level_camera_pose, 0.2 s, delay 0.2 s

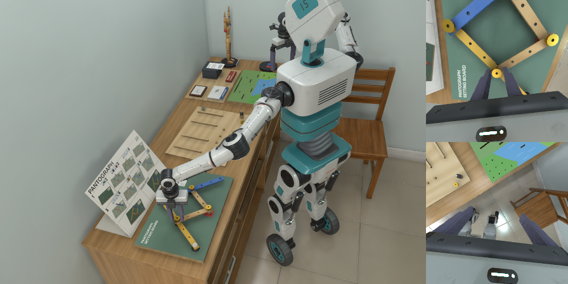R 311 1012 1778, 0 100 0, 85 0 53, 128. L -259 1276 960, -1 100 0, 100 1 -4, 33. Base. Camera 1344, -5 66 75, 100 8 0
R578753694500600500585500553128 L435819490499600500600501496033 B500500500

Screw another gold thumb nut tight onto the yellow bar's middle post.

L435819490500600500560500580033
